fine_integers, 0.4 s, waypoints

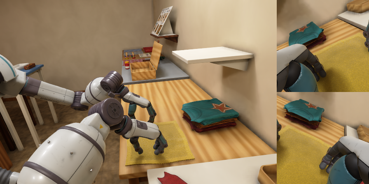R 800 -99 37, 5 17 -98, 100 -1 5, 41, tips 21 28 153, 30 89 154, 6 89 155. L 800 77 34, 5 -18 -98, -100 1 -5, 41, tips 21 -27 153, 30 -89 154, 6 -88 154. Base. Camera 753 -588 493, 5 92 -40, 99 -9 -7
80044,-9895,3655,-21595,-21448,-2379,4067,2125,2755,15312,2993,8854,15441,582,8870,15451,79997,7697,3446,21402,-21640,2482,4061,2080,-2748,15286,2958,-8864,15439,563,-8833,15420,0,0,0

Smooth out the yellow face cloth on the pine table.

80065,-9798,2805,-21597,-21450,-2383,4084,2139,2731,15314,2990,8860,15439,585,8876,15447,80020,7725,2519,21406,-21644,2505,4080,2094,-2723,15288,2955,-8870,15437,566,-8839,15416,79,52,4
